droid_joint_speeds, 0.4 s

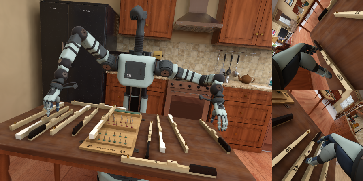R joints 136 26 -6 102 -2 4 -26, 552 -343 73, -1 1 -100, 100 -1 -1, 43, tips 13 1 105, 13 77 105, 5 37 62, -8 33 55. L joints 142 107 50 106 67 15 -86, 405 505 70, 0 0 -100, -99 -12 0, 81, tips 13 10 103, 18 -89 104, 3 -89 105, -11 -90 102. Torso joints 685. Base. Camera 1284 152 410, -97 -11 -23, -13 99 10

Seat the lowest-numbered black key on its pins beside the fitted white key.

[-0.09, 0.02, 0.01, -0.03, -0.03, 0.07, -0.01, 0.46, 0.000, 0.000, 0.000, 0.000, 0.000, 0.000, 0.000, 0.000, 0.000, 0.000, 0.000, 0.000, 0.00, 0.00, 0.00, 0.00, 0.00, 0.00, 0.00, 0.00, 0.000, 0.000, 0.000, 0.000, 0.000, 0.000, 0.000, 0.000, 0.000, 0.000, 0.000, 0.000, 0.000, 0.000, 0.000, 0.000]
